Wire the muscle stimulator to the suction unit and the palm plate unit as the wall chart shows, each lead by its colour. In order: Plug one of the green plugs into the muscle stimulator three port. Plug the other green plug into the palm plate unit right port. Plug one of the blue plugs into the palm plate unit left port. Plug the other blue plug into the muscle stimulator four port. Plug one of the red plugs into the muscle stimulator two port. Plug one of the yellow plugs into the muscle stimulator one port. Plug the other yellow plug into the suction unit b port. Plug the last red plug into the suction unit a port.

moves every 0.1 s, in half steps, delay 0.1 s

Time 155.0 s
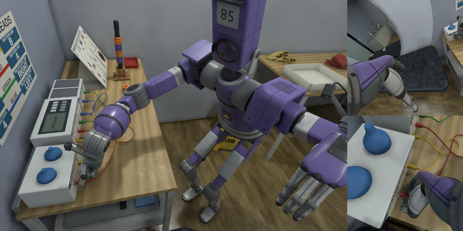C539 R427678353476576440484558580001t518535606i519557607m506545562r489544556e470627430 L570588305500600500579500562096t515512623i521394624m504394625r487393622e641593325

R479498498
R477498497
R481498498
hold
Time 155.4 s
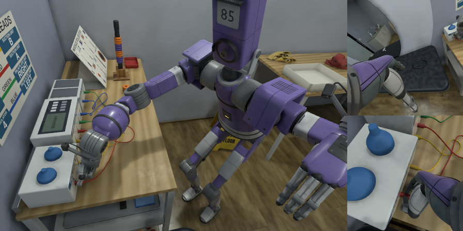C539 R426678353476576440484558580001t517535605i518557607m506545562r489544556e471627429 L570588305500600500579500562096t515512623i521394624m504394625r487393622e641593325

R489498500
R496498500
R500500500
R502500501
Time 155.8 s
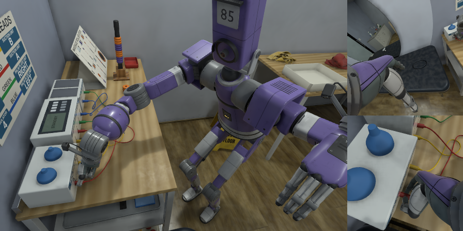C539 R426678353475576439484559580001t517535606i519557607m506545562r489544556e471627429 L570588305500600500579500562096t515512623i521394624m504394625r487393622e641593325

R502500501
R502500501
Rt501516491i503484490
Rt500511494i502488493m500500499r500500499
Rt500508496i502491495
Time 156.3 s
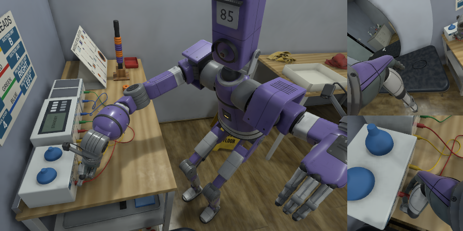C539 R426678353475576439484559580001t518535606i519557608m506545562r489544556e470627429 L570588305500600500579500562096t515512623i521394624m504394625r487393622e641593325

Rt500509495i499489493
Rt500512494i498487491m500500501r500500501
Rt501511494i502488492
hold
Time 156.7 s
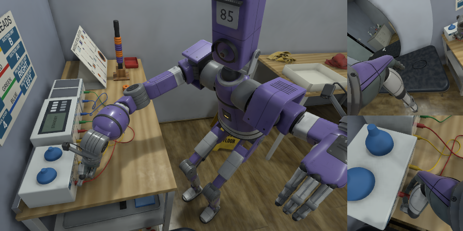C539 R426678353475576439484559579002t517535606i518557608m506545562r489544555e470627429 L570588305500600500579500562096t515512623i521394624m504394625r487393622e641593325

Rt501510495i502490494
Rt500503499i501496499
Rt500499500i500501500
Rt500499500
Rt500498499i500501499
Rt500497500i500502500
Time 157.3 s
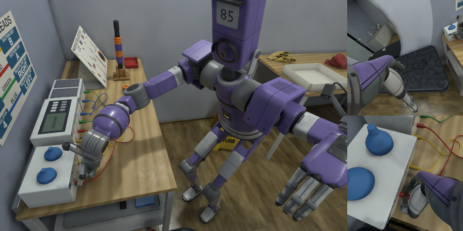C539 R426677353475576439484559579004t518533606i518559608m506545563r489544556e470627430 L570588305500600500579500562096t515512623i521394624m504394625r487393622e641593325

Rt500494500i499507500m500499501r500499501
Rt499493502i498508500m500499505r500498504
Rt499497500i499506499m500498507r500499505
Ri500502500m500499507r500499505
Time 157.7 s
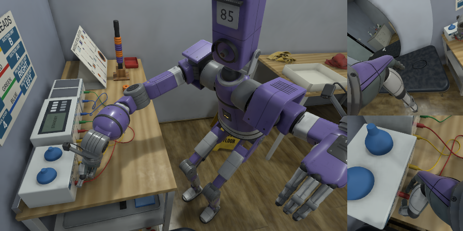C539 R426678353475576439484559580013t518527606i517565608m506544564r489542557e470627430 L570588305500600500579500562096t515512623i521394624m504394625r487393622e641593325

R499498502m500500506r501499505
R503488508r501499504
R509474515m500500503r500499503
R524450526
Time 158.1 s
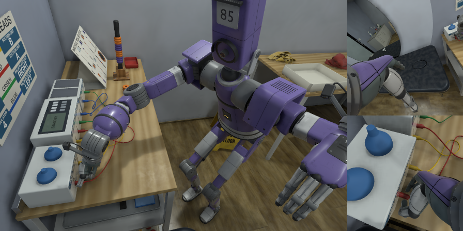C539 R426677353475576439484558580014t517527606i517567608m506543572r490541563e470627430 L570588305500600500579500562096t515512623i521394624m504394625r487393622e641593325

R541430535m500500501r500500501
R554424537r500500501
R565428531
R572432525e482460527
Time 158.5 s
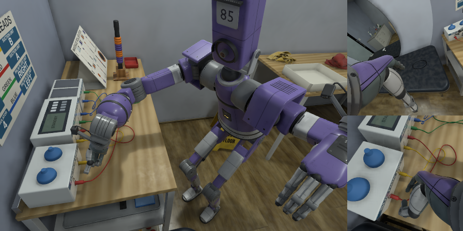C539 R433666359475575439484559579014t517527606i517567608m506543574r490540566e465625439 L570588305500600500579500562096t515512623i521394624m504394625r487393622e641593325

R576436522e480438522
R570446520501500498500e484440517
R563454514e490444509
R544468510e494456504
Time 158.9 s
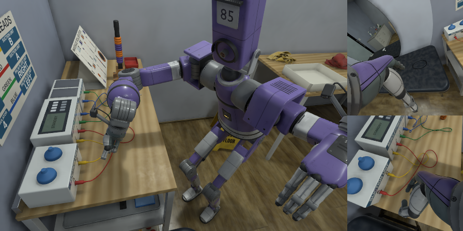C539 R450650365474575439484559579014t517527606i517567608m506543574r490540566e462615444 L570588305500600500579500562096t515512623i521394624m504394625r487393622e641593325

R526480505e497470501
R512492503e498480499
R504494500e498486504
Re500492500
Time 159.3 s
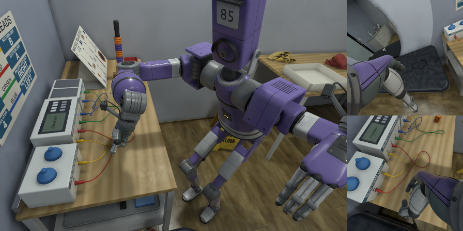C539 R456645367475575439484559579014t517527606i517567608m506543574r490540566e461608445 L570588305500600500579500562096t515512623i521394624m504394625r487393622e641593325

hold
R500502500
hold
hold
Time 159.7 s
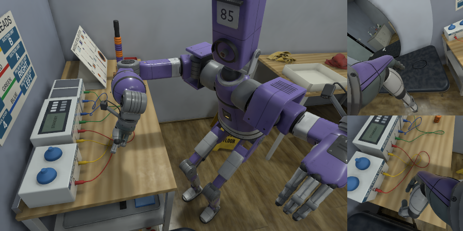C539 R457645367475575439484559579014t517527606i517567608m506543574r490540566e461607445 L570588305500600500579500562096t515512623i521394624m504394625r487393622e641593325

hold
hold
hold
hold
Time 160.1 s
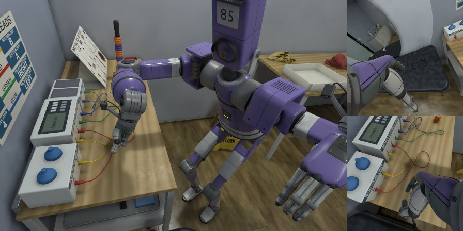C539 R457645367475575439484559579014t517527606i517567608m506543574r490540566e461607445 L570588305500600500579500562096t515512623i521394624m504394625r487393622e641593325

hold
hold
hold
hold
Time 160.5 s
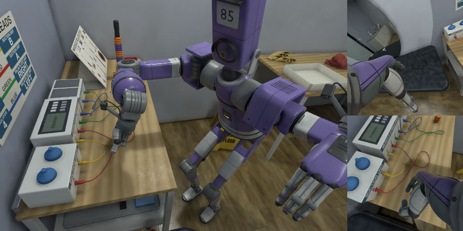C539 R457645367475575439484559579014t517527606i517567608m506543574r490540566e461607445 L570588305500600500579500562096t515512623i521394624m504394625r487393622e641593325

done
